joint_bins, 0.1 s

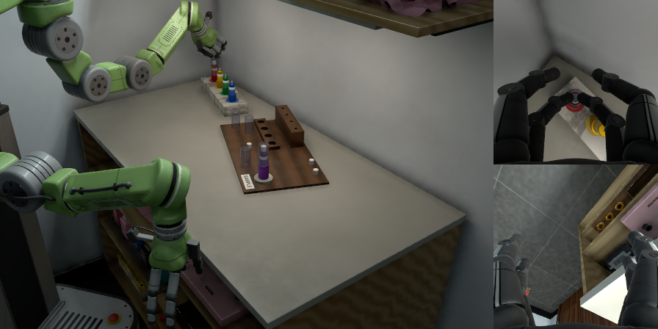R joints 4 9 71 28 127 139 33, 580 -236 841, 0 0 -100, 0 100 0, 126, tips 18 -74 147, 18 74 147, -18 74 147, -18 -74 147. L joints 72 27 42 51 146 92 -109, 275 870 954, 10 68 -72, 99 -15 0, 39, tips 18 28 146, 18 -28 147, -18 -10 147, -18 10 147. Torso joints 603. Base. Camera 920 -890 1556, -25 83 -51, 96 28 -1

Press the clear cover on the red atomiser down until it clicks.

128 128 128 128 128 128 128 255 128 128 128 128 128 128 128 128 128 128 128 128 128 128 126 128 129 125 130 80 128 128 128 128 128 128 128 129 128 128 127 128 128 128 128 128
